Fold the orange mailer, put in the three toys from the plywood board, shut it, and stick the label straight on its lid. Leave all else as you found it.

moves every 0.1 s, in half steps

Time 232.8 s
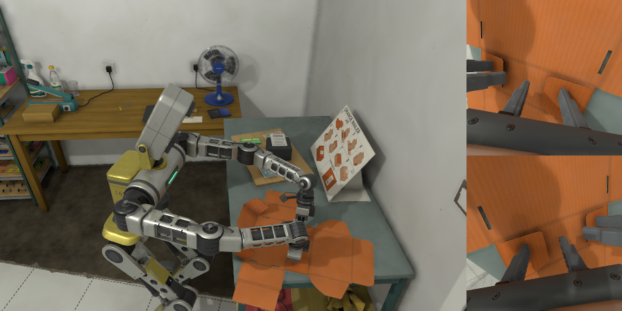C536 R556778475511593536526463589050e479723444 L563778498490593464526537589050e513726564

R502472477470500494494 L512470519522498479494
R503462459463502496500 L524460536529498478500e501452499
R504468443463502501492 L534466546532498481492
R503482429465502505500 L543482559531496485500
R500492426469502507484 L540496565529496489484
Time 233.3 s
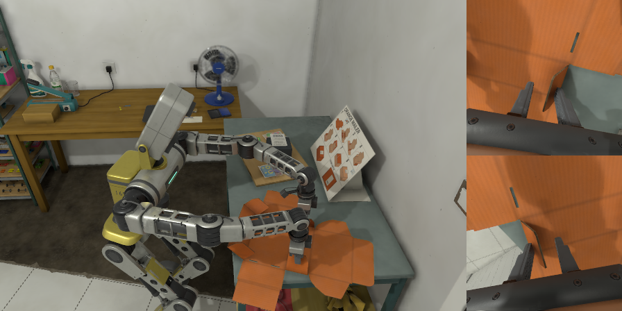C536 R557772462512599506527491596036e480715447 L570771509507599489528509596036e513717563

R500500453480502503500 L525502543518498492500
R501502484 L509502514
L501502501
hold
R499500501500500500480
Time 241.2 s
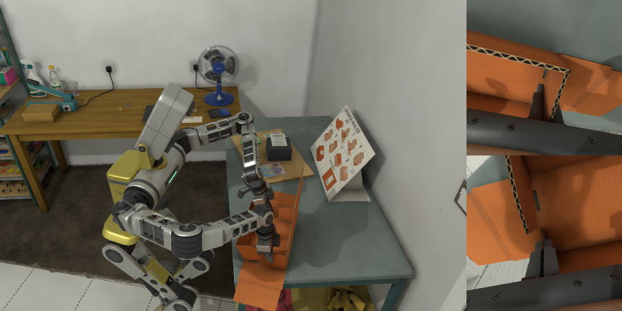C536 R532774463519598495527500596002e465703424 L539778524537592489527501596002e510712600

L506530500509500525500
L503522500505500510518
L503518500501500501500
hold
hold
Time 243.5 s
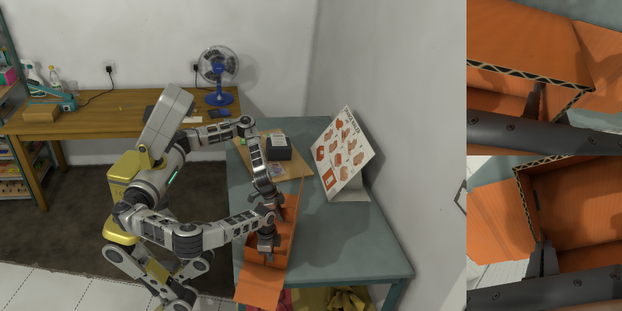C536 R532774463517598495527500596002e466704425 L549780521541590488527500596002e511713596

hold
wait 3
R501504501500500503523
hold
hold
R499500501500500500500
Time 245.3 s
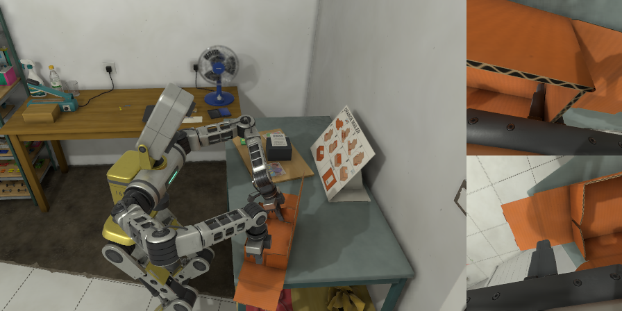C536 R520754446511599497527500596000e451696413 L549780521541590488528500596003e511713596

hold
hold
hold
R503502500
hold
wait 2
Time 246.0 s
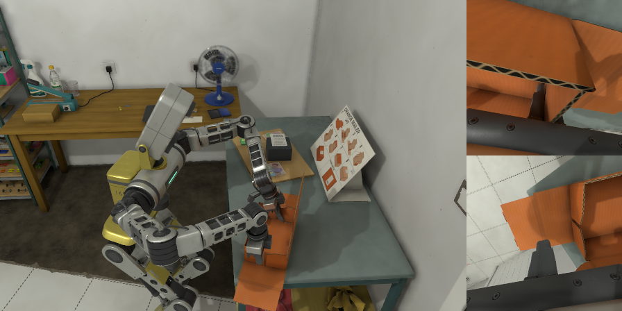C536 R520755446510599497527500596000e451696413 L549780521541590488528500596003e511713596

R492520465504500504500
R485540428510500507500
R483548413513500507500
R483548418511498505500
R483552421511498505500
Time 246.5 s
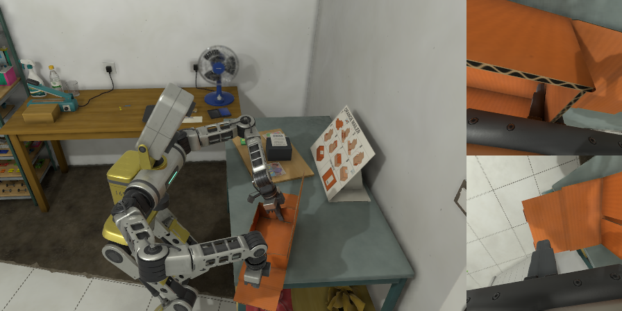C536 R516765427505600506527492596000e444704406 L549780521541590488527500596003e511713596

R483560427511500505500
R490574452513500501500e488534486
R496586477513500498500e497536492
R501574496510500498500e506532497
R502552504
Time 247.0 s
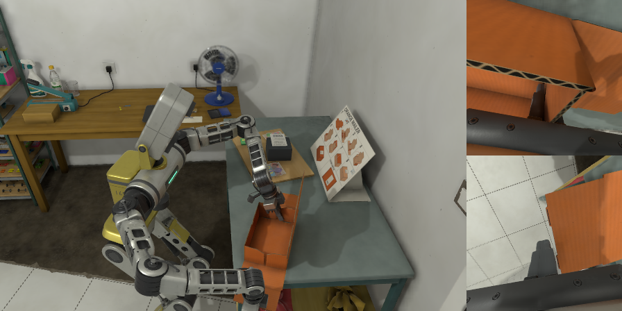C536 R514785419504598517527482595000e442714403 L549780521541590488527500596003e511712596

R503524514
R505506518
R506490514
R505482510
R503476508504500498500
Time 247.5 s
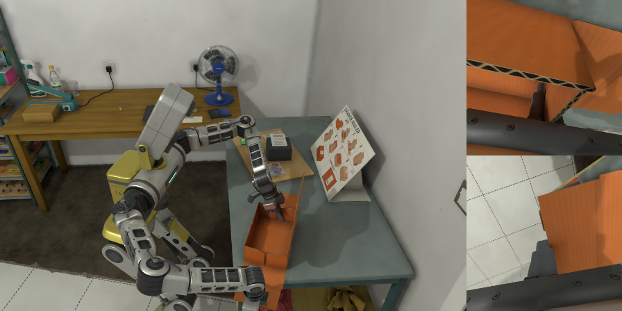C536 R515784422505598517527482595000e443714403 L549780521541590488527500596003e511712596

R503470511508500497500
R505462518514500497500
R508456524518498495500
R510456531525498494500
R511458538534500490500
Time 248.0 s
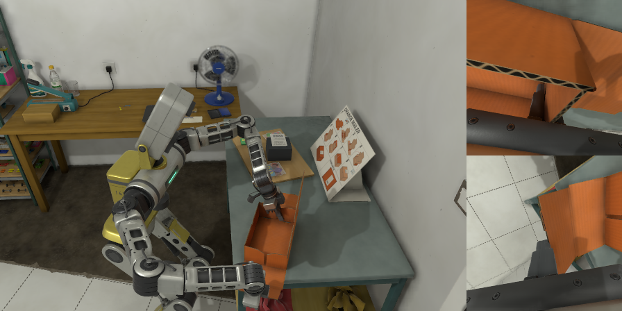C536 R516773426509594533526466590000e440713402 L549780521541590488527500596003e511712596

R513466545545500487500
R513476545552500486500
R511498535548500487500
R508520524538500489500
R505540521522500494500
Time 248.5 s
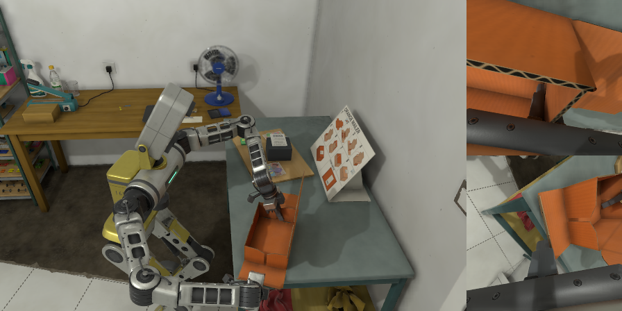C536 R519772434519573565521432570000e437721400 L549780521541590488527500596003e511712596

R508550529e504540504
R508552532e513538507
R508546521e506530505
R503524508
hold
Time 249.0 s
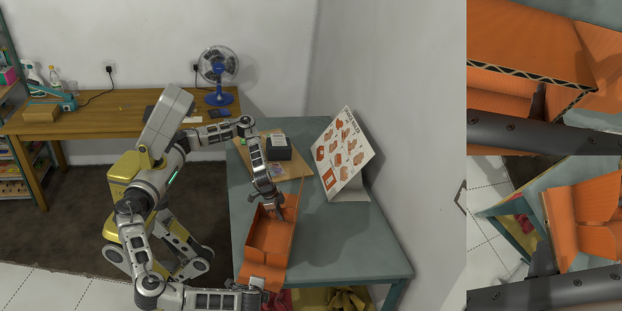C536 R520782439519572567520430569000e439729402 L549780521541590488527500596003e511713596

R501500501
hold
R500498500
R500486503496500502500
R502470507493500502500
R506454514490500502500
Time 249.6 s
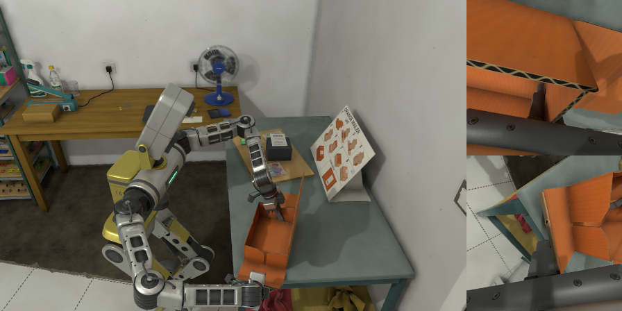C536 R520778440518574564520433571000e439727401 L549780521541590488527500596003e511713596

R508448521490500502500
R511446532492500503500
R513448539492500503500
R514454549489500503500
R517462555487500505513
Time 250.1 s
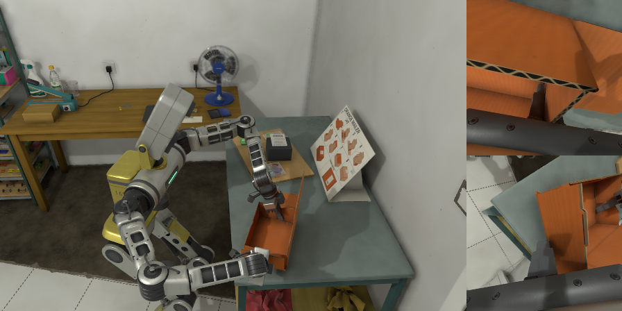C536 R523764451516581556522441578000e443720403 L549780521541590488527500596003e511713596

R516476553487500505500
R514488549487500505518
R514500546486500503500e533478523
R514506546482500505517e541476530
R511516541476498508500e545474537
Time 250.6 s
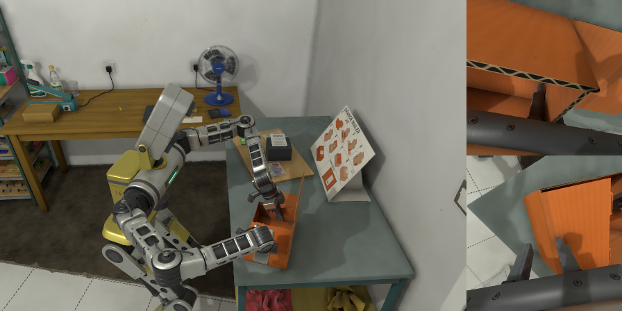C536 R527762463512589543525455586039e453714410 L549780521541590488527501596003e511713596

R511518541472498509515
R510524536466500510500
R506526525465500511509
R505526515464500513500
R505526510464500510495
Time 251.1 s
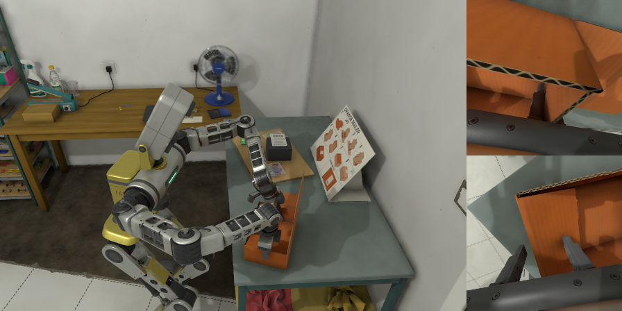C536 R529768470503599513527487595062e465707423 L549780522541590488527500596003e511713596

R506528503469500501500
R507528493477500492500
R504520493487500493500
R503510497
hold
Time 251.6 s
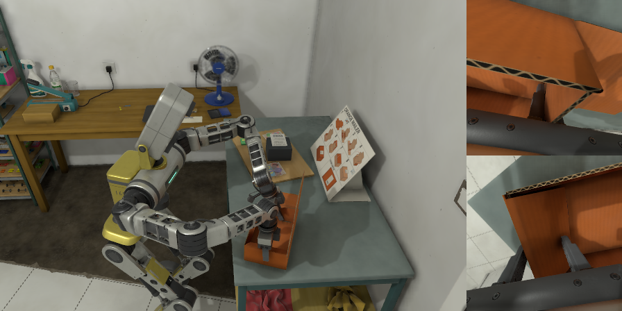C536 R529772469507600498527500596057e469705428 L549780522541590488527500596003e511713596

hold
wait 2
R507522490497500492492
R514538483494500483482
R516544480492500482500
R514540483491500486494
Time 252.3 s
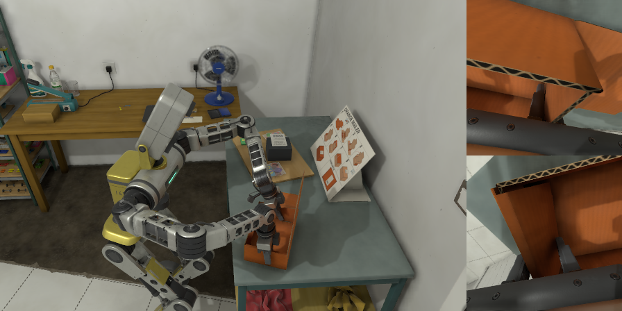C536 R532778467516599495527501596039e468707426 L549780522541590488527500596003e511713596

R508526486491500495500
R501516484492502500494
R499514483493502502500
R498512479493502502490
R498512479493502502490
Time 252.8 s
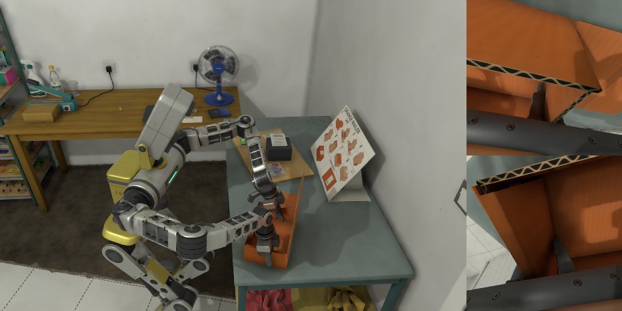C536 R532779466519598493527502596030e468707426 L549780521541590488527500596003e511713596

R498512482493502502490
R499512483492500503490
R499512483490500502490
R500512486490500502490
R500514486490502502490
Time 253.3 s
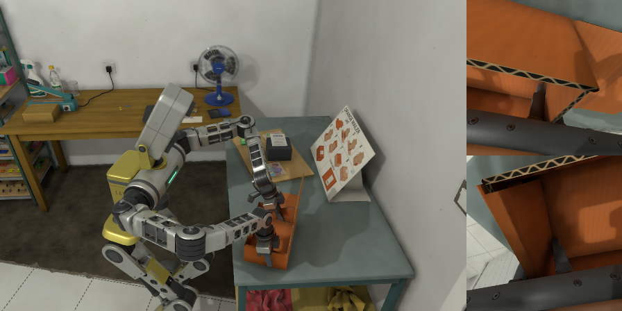C536 R532779466520598494527501596025e467708425 L549780521541590488527500596003e511713596

hold
hold
hold
R500514486490502502510
R500514486490502502505
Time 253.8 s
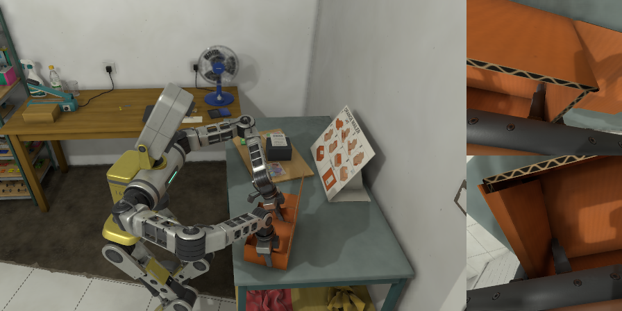C536 R532779466519598494527501596026e467708425 L549780521541590488527500596003e511713596

hold
R500506492493500502500
R500506492496500502469
hold
hold
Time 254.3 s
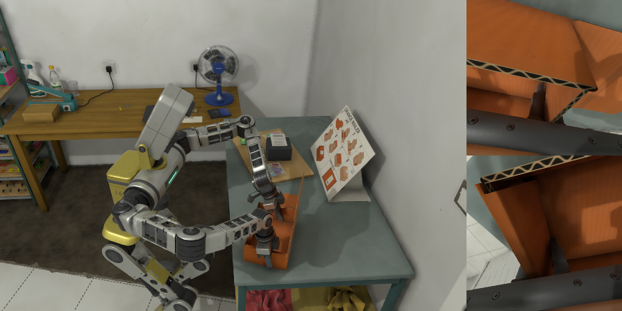C536 R532780465520598493527501596020e467708425 L549780521541590488527500596003e511713596

hold
hold
R501506496
hold
hold
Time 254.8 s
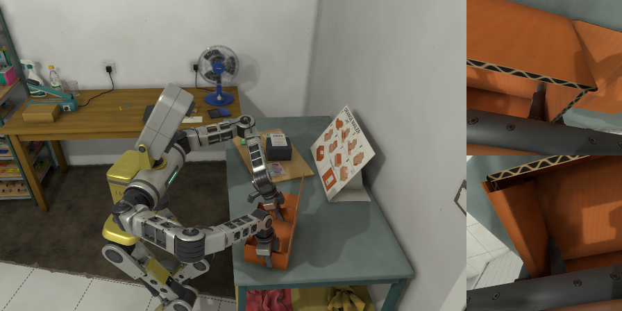C536 R532780464520598493527501596013e467708425 L549780521541590488527500596003e511713596

hold
hold
R501502501500500500500
hold
hold
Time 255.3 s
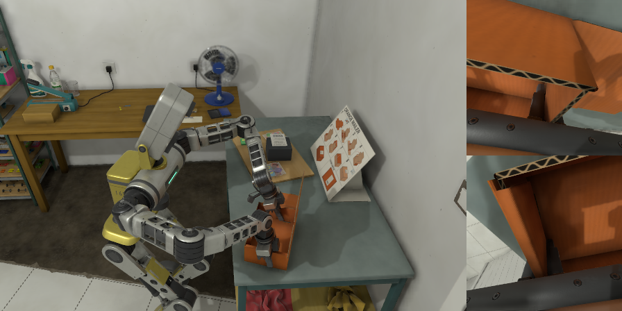C536 R532780464520598494527501596009e467708424 L549780521541590489527500596003e511713596

hold
R500500500500500500500
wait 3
R501502501500500500531
hold
hold
R501500499
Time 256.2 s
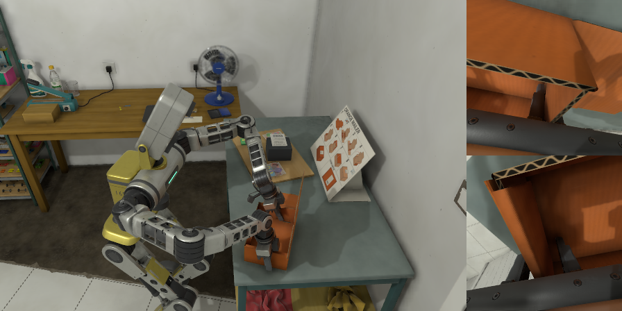C536 R532780464520598494527500596040e467708424 L549780521541590488527500596003e511713596

hold
hold
R500498503499500501509
R496488516495500509500
R495484526495502511490
R502500513493500504500
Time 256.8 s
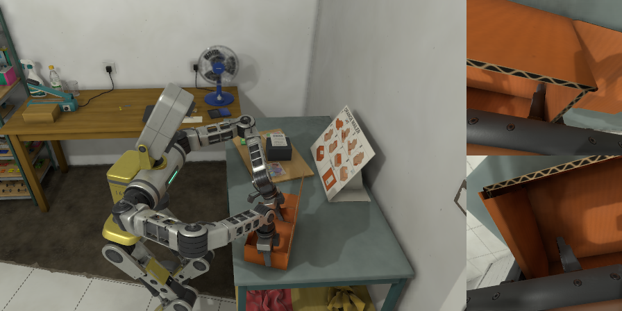C536 R531778467515598491527505596039e469707427 L549780521541590488527500596003e511712596

R508522494491500495492
R508524488491500495500
R503518491493500499490
R501508493496500502494
R500508497496500502490
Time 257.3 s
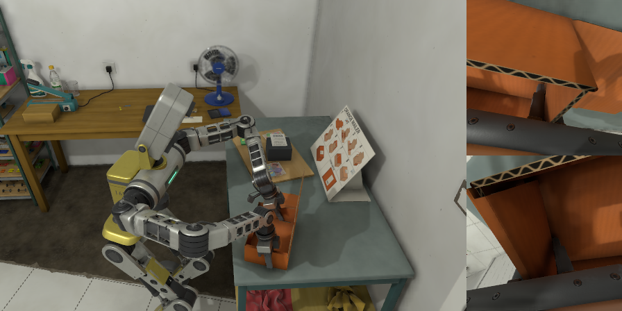C536 R532781465517597486527509596028e469707428 L549780521541590489527500596003e511713596

R500506497497500500490
R499506499497500500490
R500506500496500502490
R500506503496500502490
R502506504496500502492
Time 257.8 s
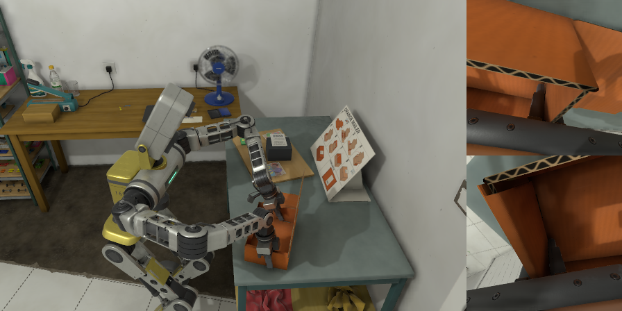C536 R532781463518598487527508596014e469707427 L549780521541590489527500596003e511713596

R502506507496500502493
R500506506493500502493
R500506506493500502494
R500508506492500503494
hold
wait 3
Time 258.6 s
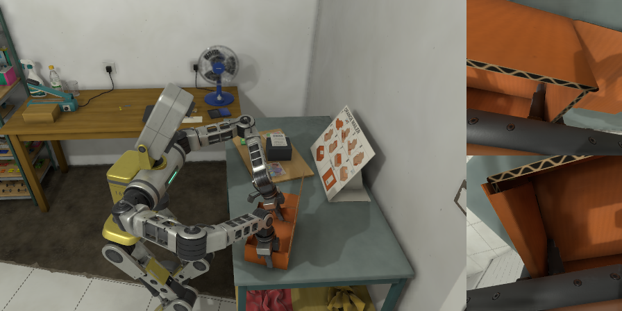C536 R532781464518598489527506596012e468708426 L549780521541590489527500596003e511713596

R502508504492502503510
R502508504492502503505
R500506503
R500504500493500502500
R500504500493500502490
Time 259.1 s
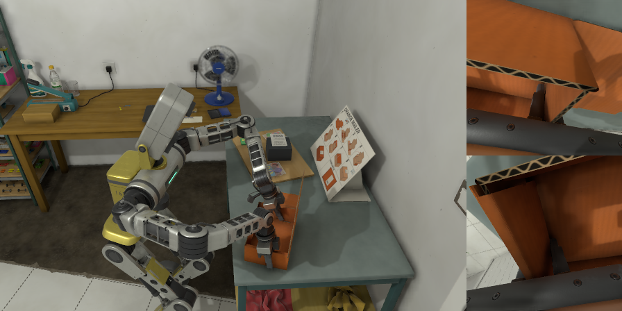C536 R532781464518598488527507596019e469708427 L549780521541590488527500596003e511713596

R500504500493500502490
R500504503493500502491
R500504503493500502492
R502506504493500502493
R502506504493500502493
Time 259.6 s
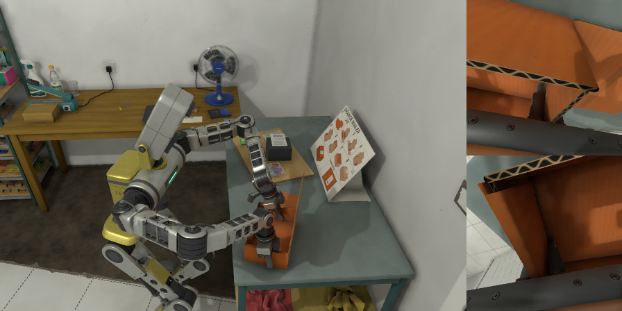C536 R532781464518598489527506596012e468708427 L549780521541590488527500596003e511713596

R502506504493500502494
R502510504490500499505
R500518503488500492500
R500522503491500483500
R499530501491498480505
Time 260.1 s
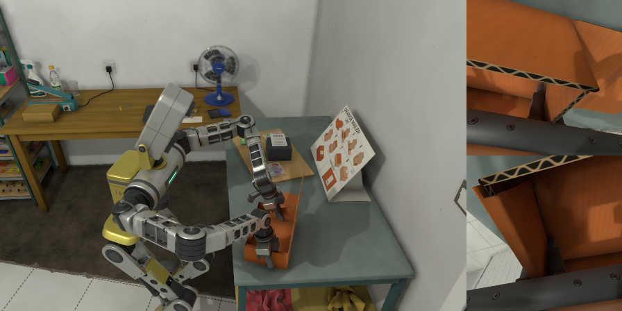C536 R533781463524596488528505596013e468708426 L549780521541590489527500596003e511713596

R496538502492498479500
R493546502492498479500
R489550503492498482505
hold
hold
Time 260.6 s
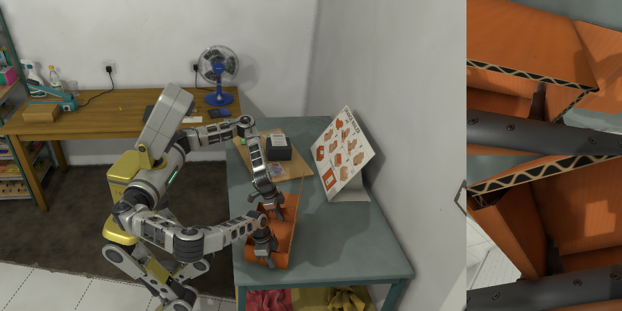C536 R534781463532594488528502596011e466707424 L549780521541590489527500596003e511712596

R483552503491498489505
hold
hold
hold
hold
hold
R482552502493498490509
hold
hold
R482554502
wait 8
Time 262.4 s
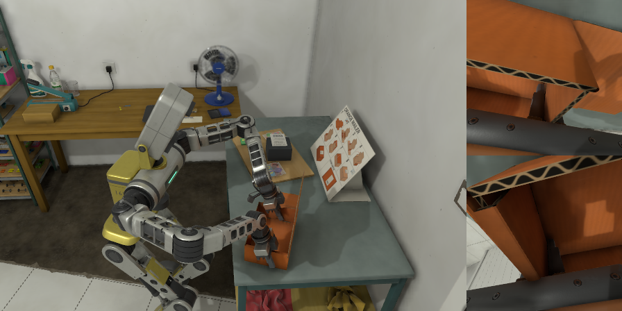C536 R534781464533594489527502596012e466707424 L549780521541590489527500596003e511713596

R490536502491500492490
R497520503 L500510497500502497522
R502516504491498489489
hold
hold
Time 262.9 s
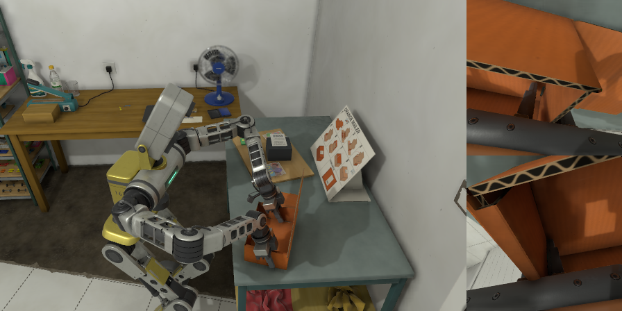C536 R534781463532594488528502596010e466707424 L549780521542590488528500596025e511713596

L499504499500500500500
L490470505502500507500
L482430508505500515500
L478408512506500520500
L479412519506498522489
